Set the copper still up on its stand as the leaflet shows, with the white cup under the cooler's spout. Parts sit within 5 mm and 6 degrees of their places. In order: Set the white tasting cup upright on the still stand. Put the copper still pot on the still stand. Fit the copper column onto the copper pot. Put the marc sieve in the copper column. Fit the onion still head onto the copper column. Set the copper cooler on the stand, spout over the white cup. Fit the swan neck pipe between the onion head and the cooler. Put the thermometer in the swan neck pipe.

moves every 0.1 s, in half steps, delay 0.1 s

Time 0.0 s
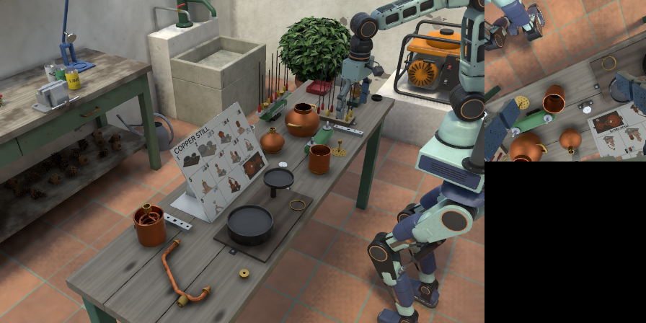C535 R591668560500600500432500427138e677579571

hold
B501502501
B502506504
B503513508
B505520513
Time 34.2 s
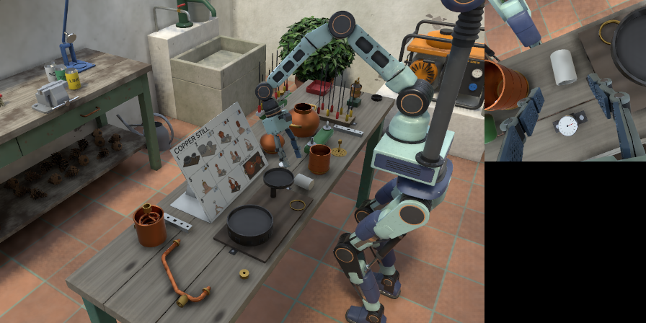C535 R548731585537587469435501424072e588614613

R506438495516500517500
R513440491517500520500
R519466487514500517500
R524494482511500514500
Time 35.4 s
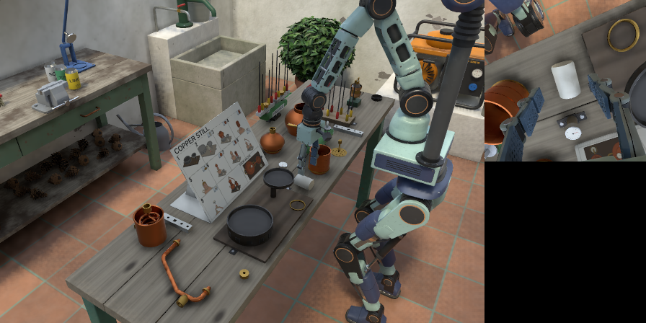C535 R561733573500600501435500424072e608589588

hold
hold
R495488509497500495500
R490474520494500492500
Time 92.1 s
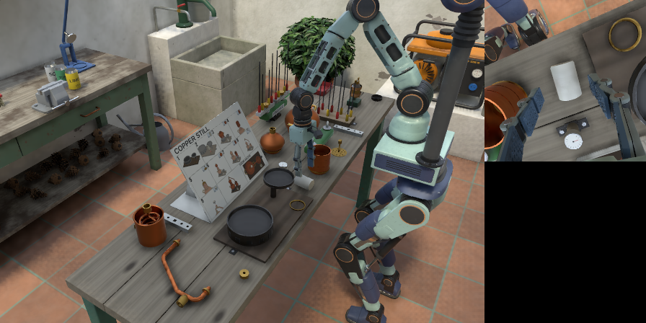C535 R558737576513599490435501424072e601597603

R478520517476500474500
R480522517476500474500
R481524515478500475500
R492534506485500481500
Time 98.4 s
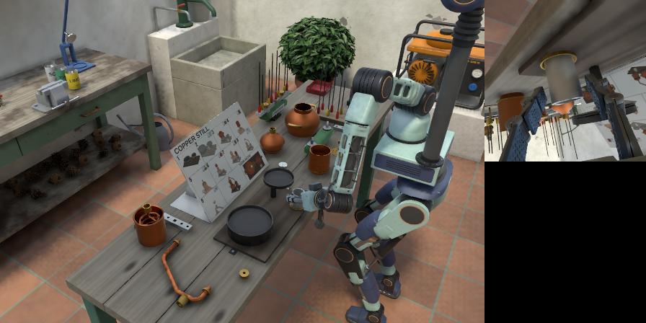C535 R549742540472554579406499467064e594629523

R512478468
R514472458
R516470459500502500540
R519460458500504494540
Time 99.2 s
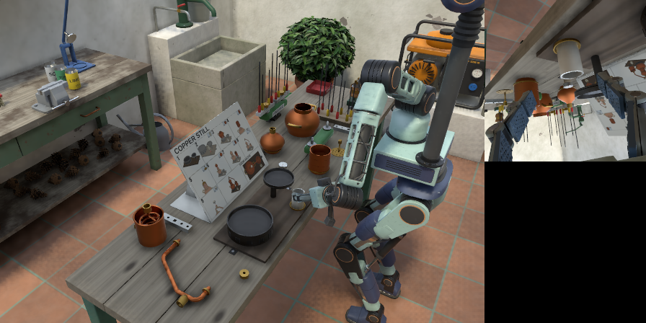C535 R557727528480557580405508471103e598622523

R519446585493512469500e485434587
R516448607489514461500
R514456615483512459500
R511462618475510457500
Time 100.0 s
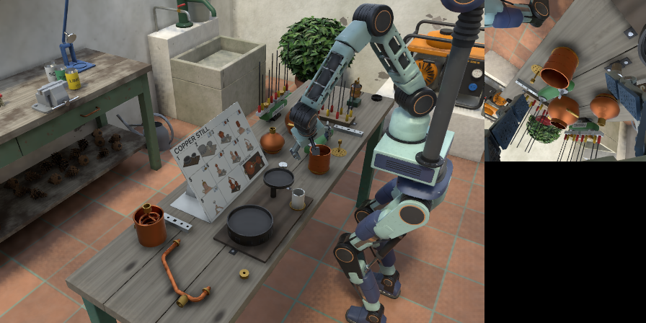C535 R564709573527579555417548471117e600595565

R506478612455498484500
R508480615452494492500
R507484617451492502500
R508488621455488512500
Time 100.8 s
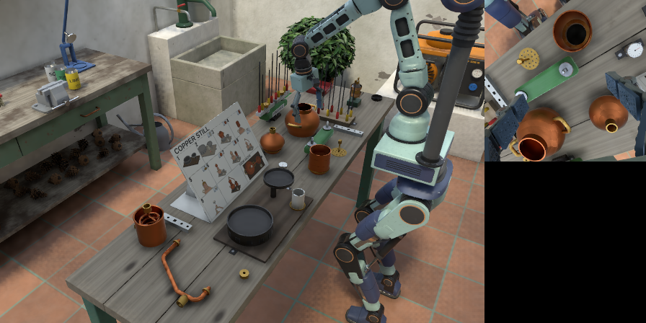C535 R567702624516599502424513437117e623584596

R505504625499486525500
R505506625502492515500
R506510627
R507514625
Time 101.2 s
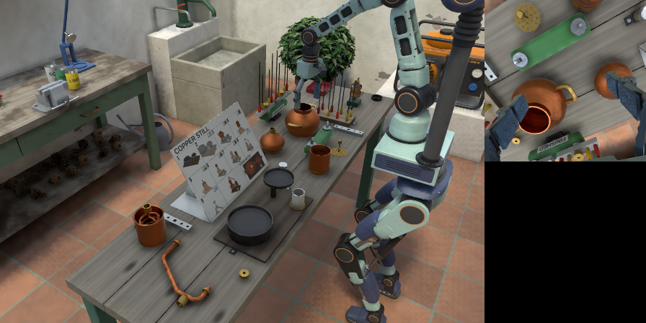C535 R569703652500600500428499431117e628584604

R507520619502500501500e483536572
R506528612
R504538599
R502540563
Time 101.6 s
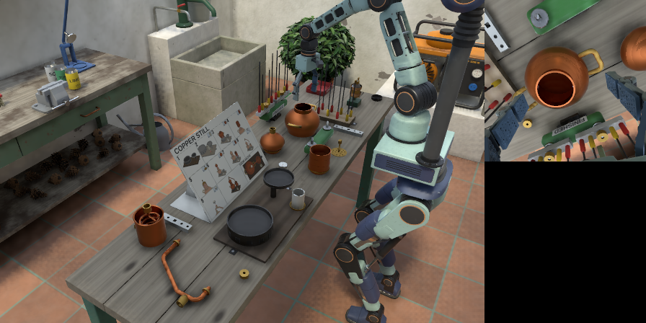C535 R571708678500600500428499431117e624592620

R502536530
R499522510
hold
hold
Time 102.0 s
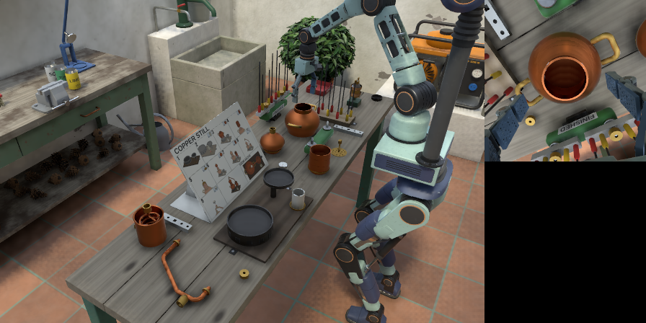C535 R571715684500600500428500431117e621598628

hold
hold
R500500500
R500508500
R499524502
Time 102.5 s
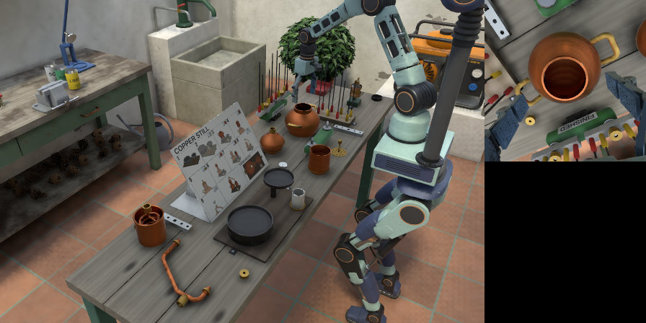C535 R571715684500600501428500431117e621598627

R498540501500498500500
R498548501
R499544502
R499532502501500498500
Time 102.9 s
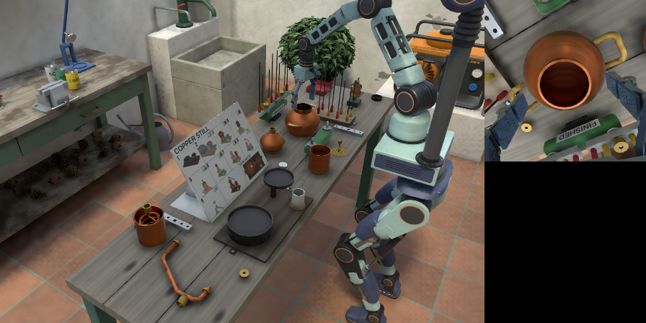C535 R571724684500600500429500430117e619601630

R498520499501500498460
R498512499500500500460
R500506500500500500460
R502500501500500500465
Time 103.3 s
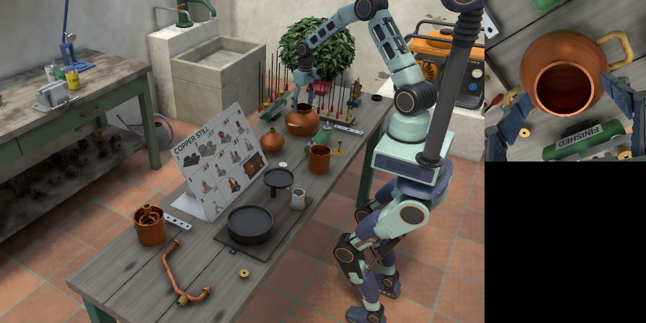C535 R571728685501600501429501430100e617603632

hold
hold
hold
hold
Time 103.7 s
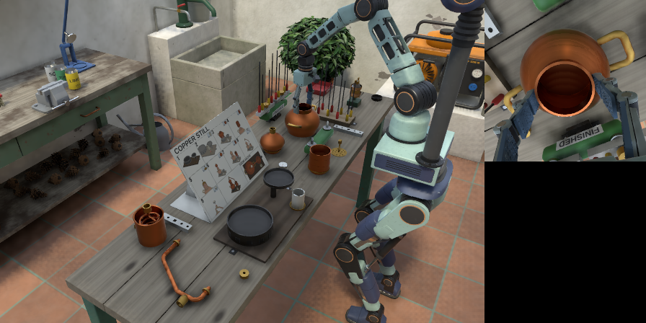C535 R571728685501600501429501430084e617603632

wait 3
R501498498
hold
hold
R500476500
R501452498
R499422498
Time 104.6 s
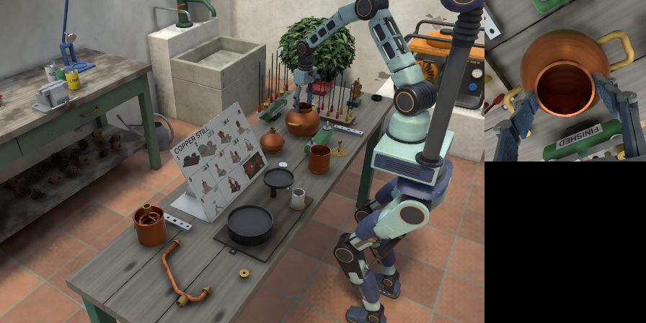C535 R571725684501600500429501430084e617603632

R498400491
R494396479
R490406464
R484426447
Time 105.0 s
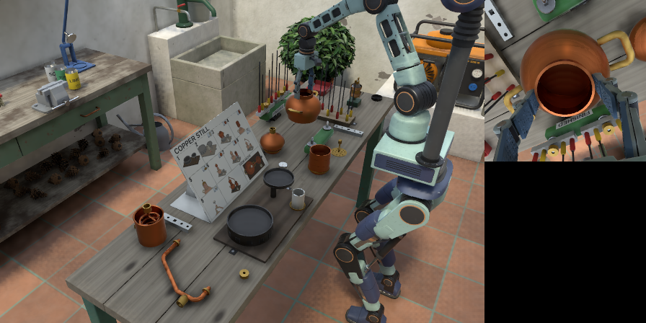C535 R570705681500600501429501430083e622595624

R481440432500502500500
R479446423
R478444418
R479438423
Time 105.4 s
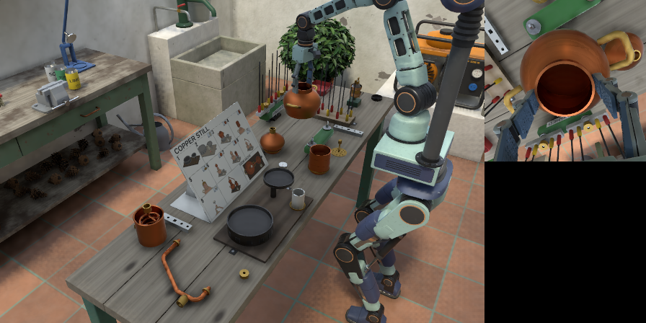C535 R566693666500600501428501431083e625588613

R481436432500500500500
R486444450
R491458466
R496476484
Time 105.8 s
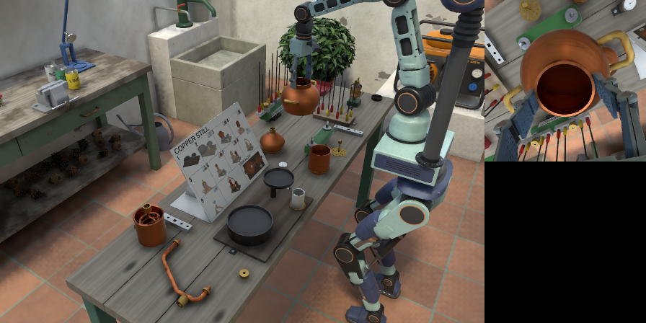C535 R562681653500600501428501431083e629584603

hold
hold
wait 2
B499501500
B498504500
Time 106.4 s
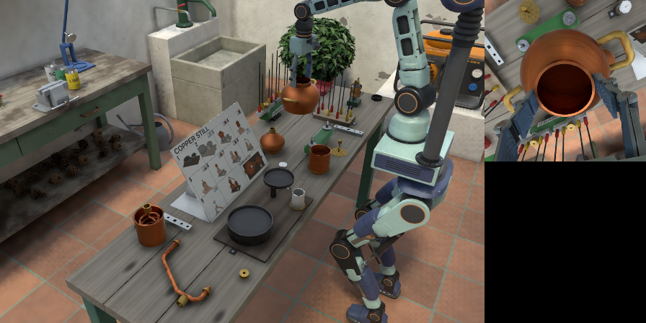C535 R561679652500600501428501431083e629583601

B497508500
B496513500
B495516500
B493520500
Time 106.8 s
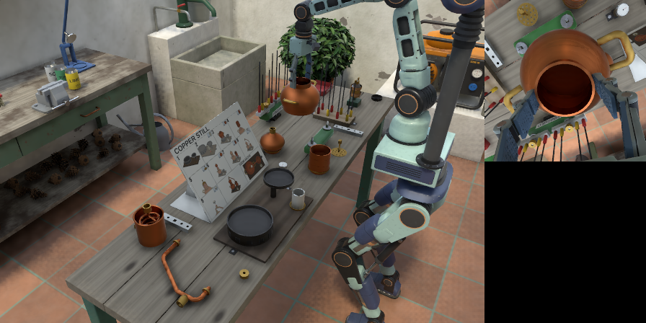C535 R561679648500600501428500431083e629583598

B492523500
B491527500
B490529500
B489533500
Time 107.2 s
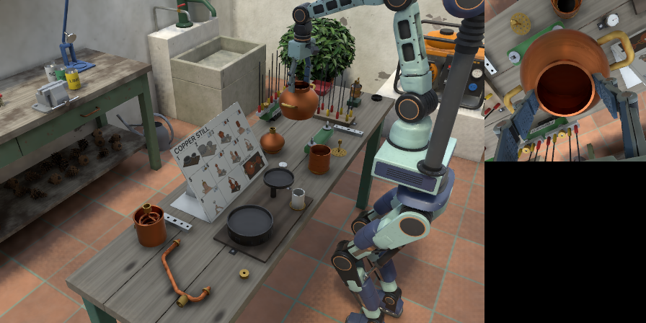C535 R558679638500600501428500431083e626583588

B488534500
B487535500
B487536500
B488537500
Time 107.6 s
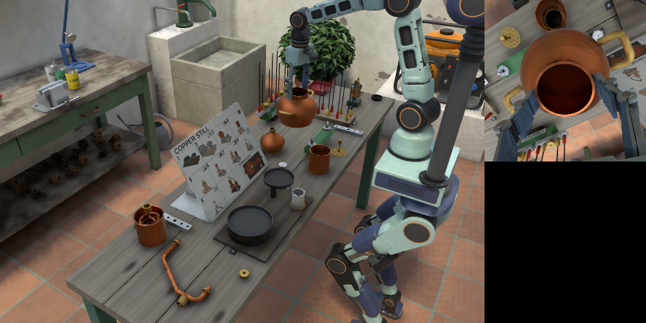C535 R554679623500600501428501431083e623583572

B487538500
B487538500
B487536500
B488535500
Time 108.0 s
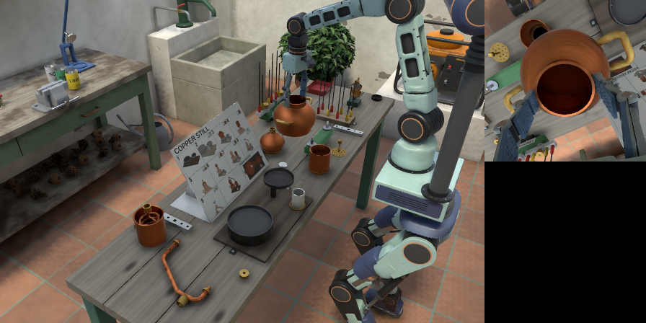C535 R550679605500600501428501431083e618583555

B488534500
B489532500
B490529500
B491527500
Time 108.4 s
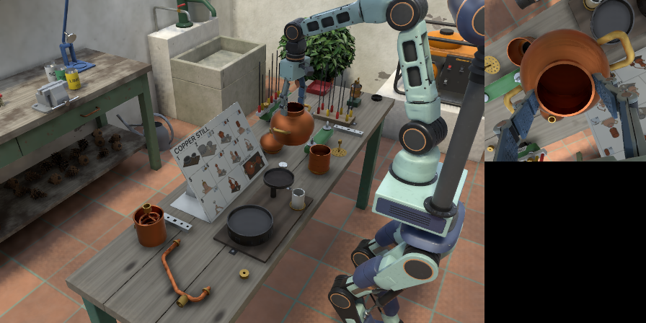C535 R547679590500600501428501431083e615583540

B492523500
B493519500
B495516500
B496512500
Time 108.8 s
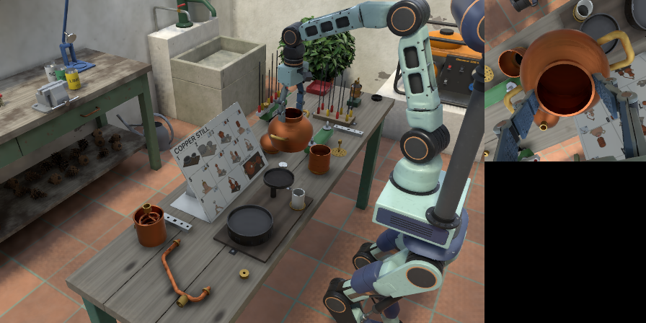C535 R544679579500600501428501431083e612583529

B497508500
B498504500
hold
hold
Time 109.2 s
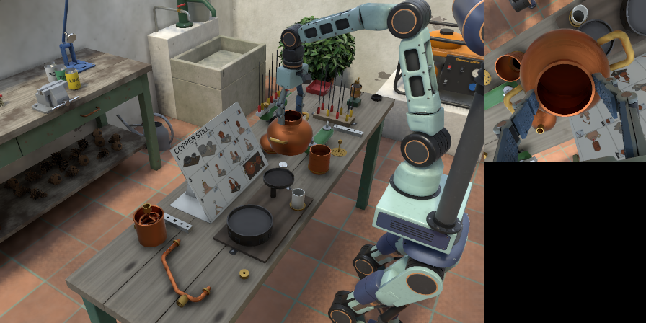C535 R543679575500600501428501431083e611583525

R492500491
R482504478
R469506455
R464502437
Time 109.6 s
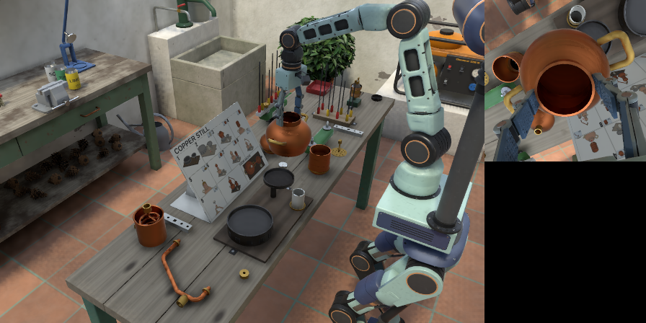C535 R541680574500600501428501431083e610583525

R466488417
R475476407
R495470405500502500500
R512470403
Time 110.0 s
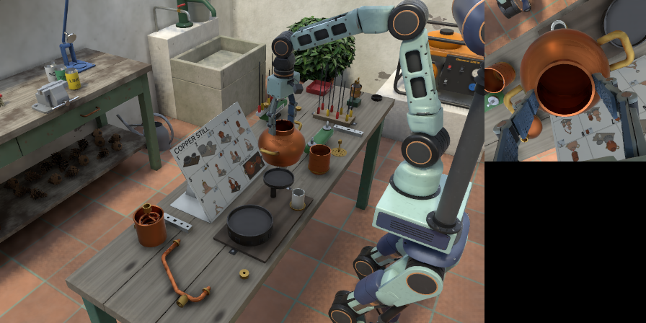C535 R534679557500600501428501431083e610582521

R526474404
R534478408
R534488414
R526500420500502500500
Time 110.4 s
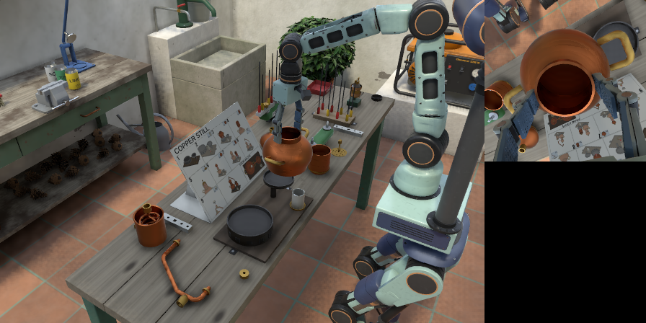C535 R538675536500600501427501432083e619579511

R508524429
R490546441
R474566453
R465574464498502499500
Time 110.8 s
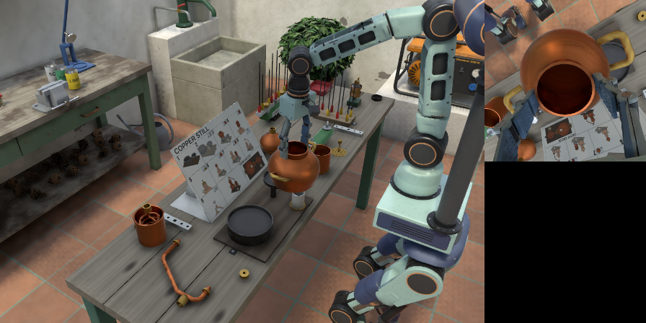C535 R540680520500600502426501433083e621578507

R459578471
R458574479
R464562487
R471548491
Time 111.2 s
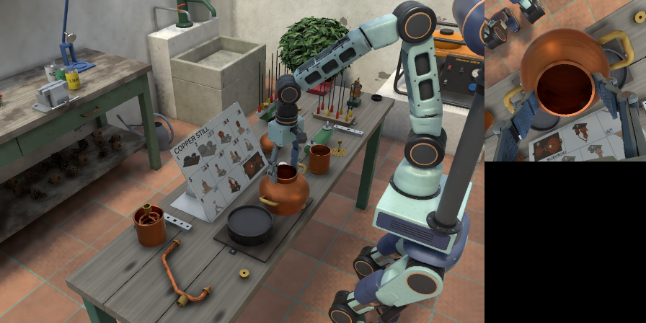C535 R531698514500600502426501433083e607582513

R474532496
R476522497
R486510498
R496500499
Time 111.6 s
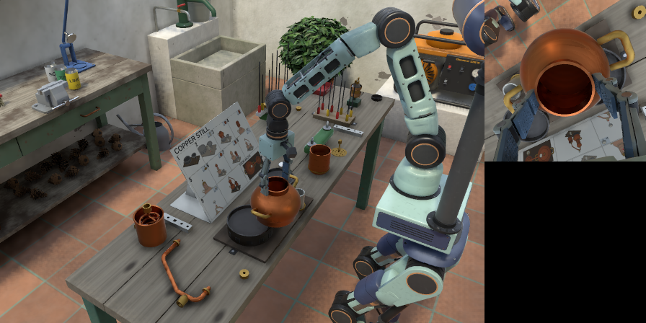C535 R525707513501600502426501433083e597586515

hold
hold
R477496500
R455498497
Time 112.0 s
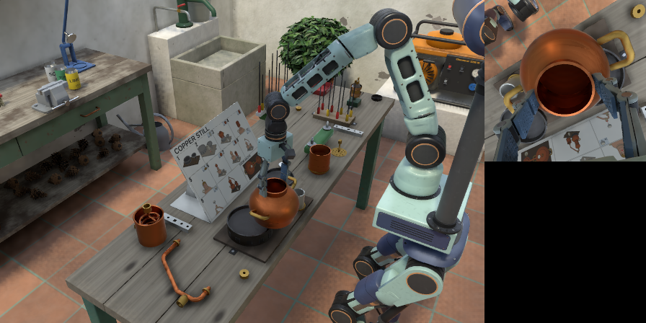C535 R525708513500600501426501433083e596587515

R440500497
R440502499499502502500
R442502498
R451504498
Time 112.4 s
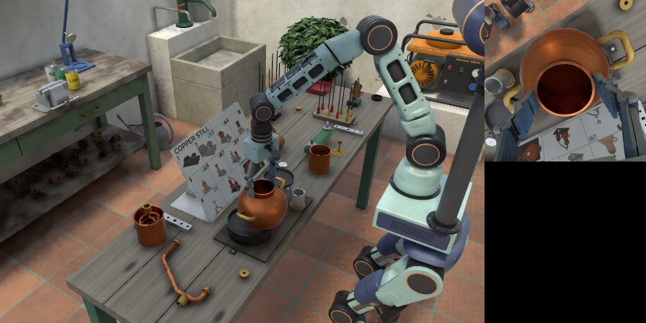C535 R513709513501600502425502434083e587592517

R467506499
R484508499
R496510499
R498510499
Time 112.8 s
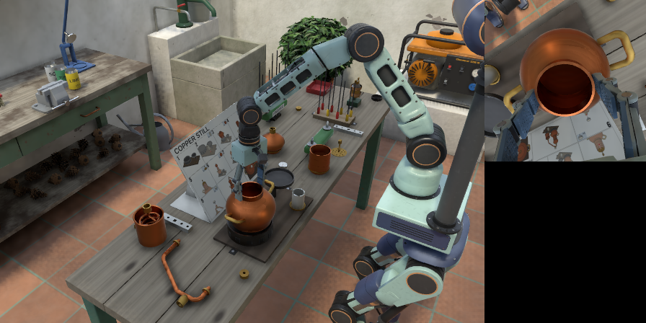C535 R505712512500600502425501434083e581596517

R500510500
R500506500
R502504499
R502506501500500500522
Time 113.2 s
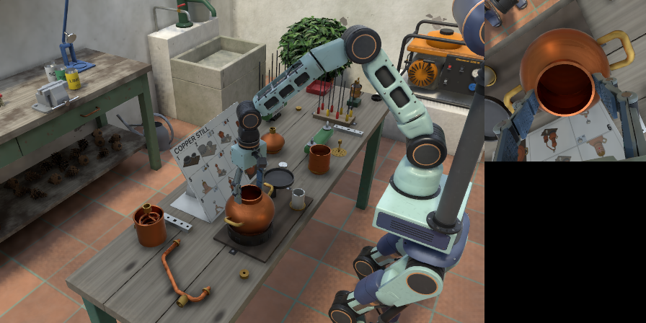C535 R505715512500600502425501434083e579597518

R502504501
hold
hold
hold
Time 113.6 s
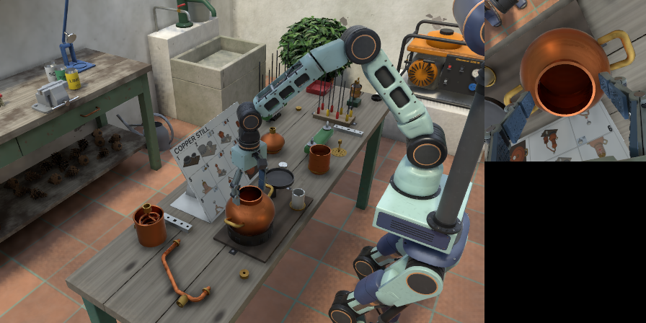C535 R505715512500600502425501434106e579597518

hold
hold
hold
R500502500
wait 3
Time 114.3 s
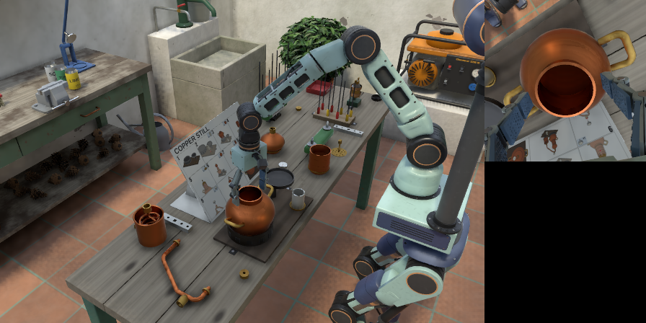C535 R505716512500600502425501434106e579598518

R500480500
R501462502500500500513
R513454514
R523456530500502500500
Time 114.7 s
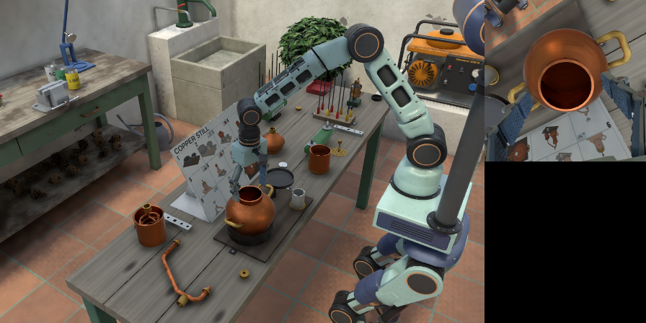C535 R506711513500600502425501434108e581596517

R541466552500504500500
R555480568498504499500
R562490579500506500500
R564500581500506500500e548480522
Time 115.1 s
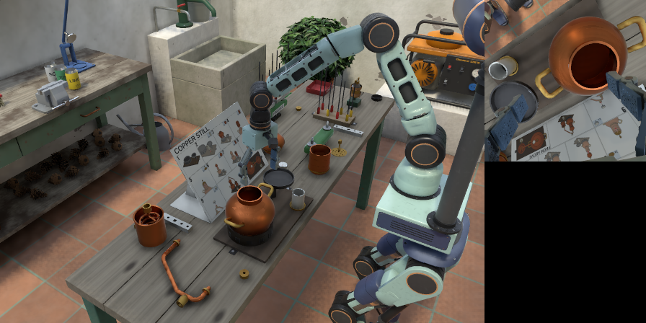C535 R515704525499600501423500436119e590590519

R564506579501506498500
R565508582501506498500
R562508579501508498500
R565508582501508498500
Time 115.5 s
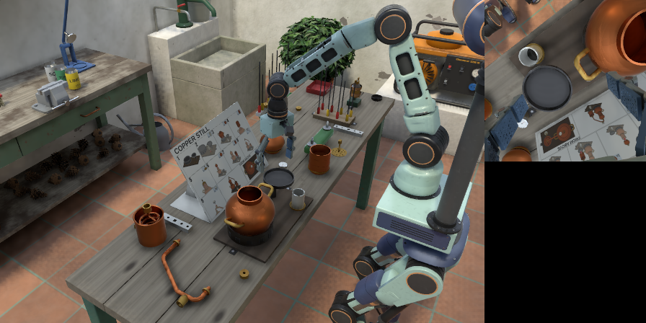C535 R530705542499600501420500440119e600586523

R564508581500506500500
R562510579500508500500
R564510579501508498500
R564508579501508498500
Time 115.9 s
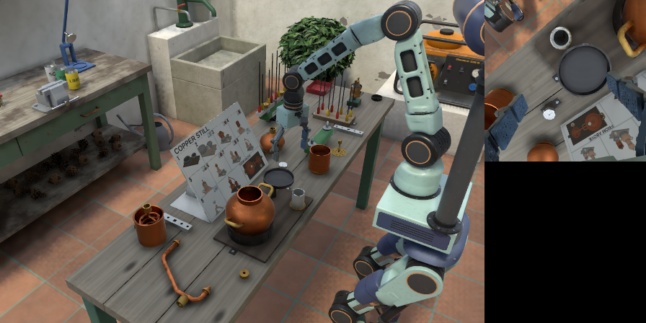C535 R544707560499600500417499445119e607585526

R562508579500508500500
R564508581500506500500
R564510581501506498500
R564510581502508499500
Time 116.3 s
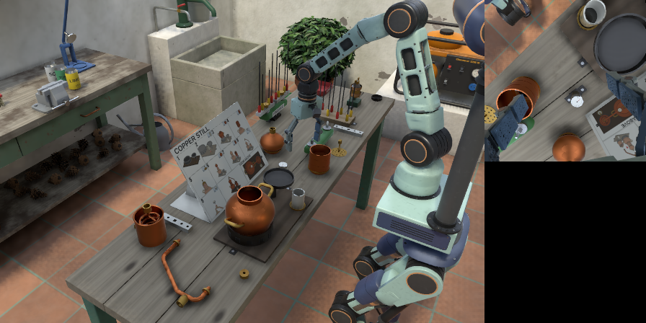C535 R558709577499600500414499449119e611585531

R561514576502506501500
R563520577500506500500
R558532573501506498500
R548540564
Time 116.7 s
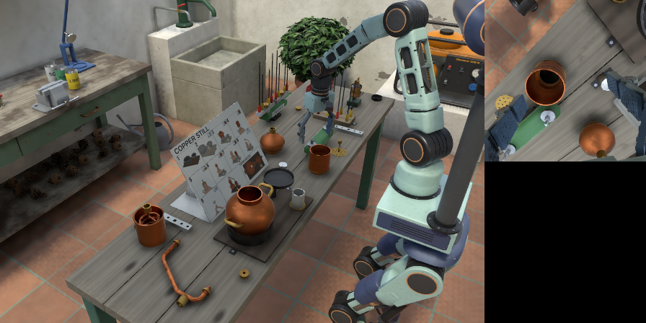C535 R572713594499600500412499453119e613587538

R532542541502502501500
R517538522502502501500e502516530
R507524506
hold
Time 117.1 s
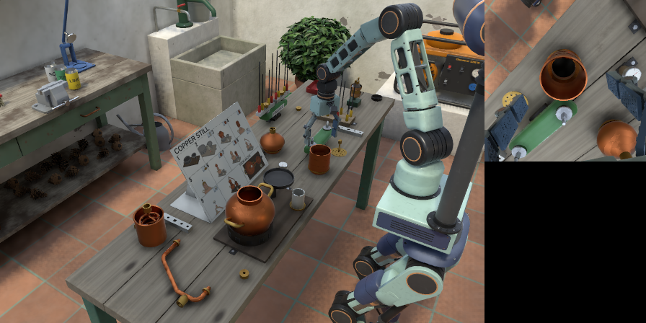C535 R579722602500600500411500455119e614591547

hold
R500498500500502500500
R500500500
R500504500
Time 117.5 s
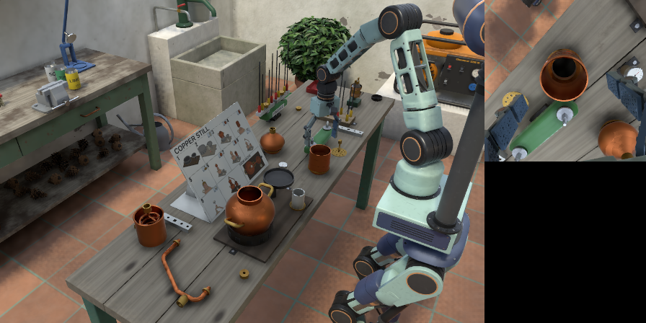C535 R579722602500600500411500455119e614592548

R500522500
R500542500
R500554500
R500556500
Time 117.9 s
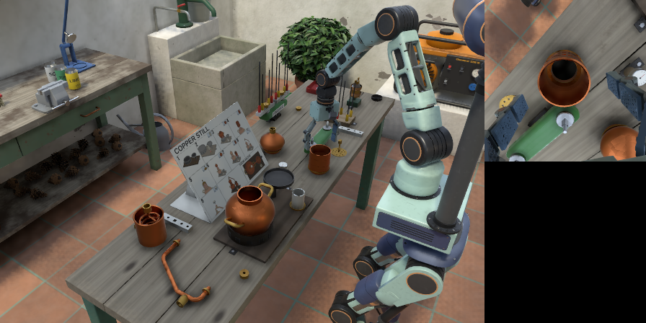C535 R579728602500600500411500455119e612593550

R500548500
R500536500500500500460
R500520500500500500460
R499508502500500500460
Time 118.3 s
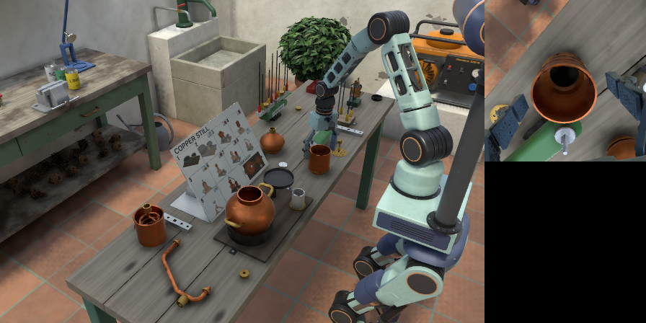C535 R579738602500600500411500455113e609598556

R500502500500500500465
hold
hold
hold
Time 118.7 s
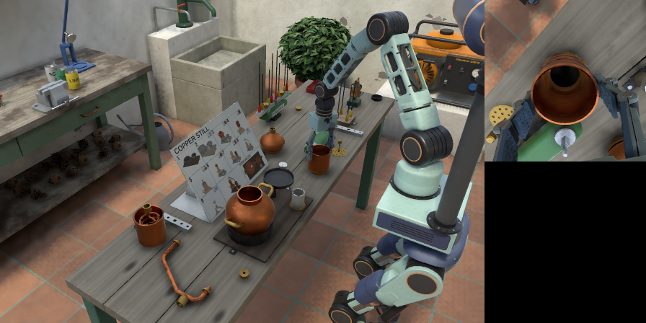C535 R579738602500600500411500455084e609599556

hold
R499478498
R495454494500498500500
R485434481500494500500
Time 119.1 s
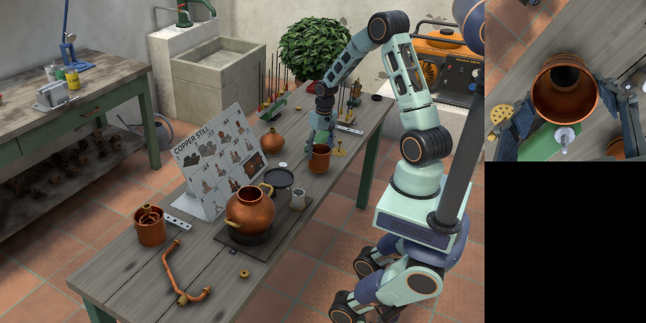C535 R579735602500600500411500455084e609598555

R471424464501490498500
R459420448501486498500
R453426440500484500500
R452434438500484500500
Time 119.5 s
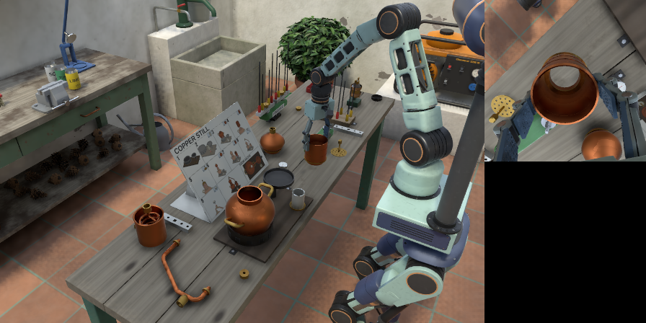C535 R572719593501600500415501448084e611590544

R448436437498484499500
R445438434498482499500
R445442434498480499500
R444444429500480500500
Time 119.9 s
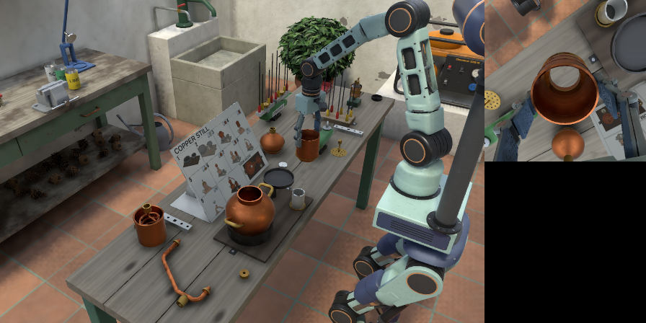C535 R560705579501600500422501437084e613585532

R444448429499480502500
R444450429499480502500
R442454429498480499500
R440458428498480499500
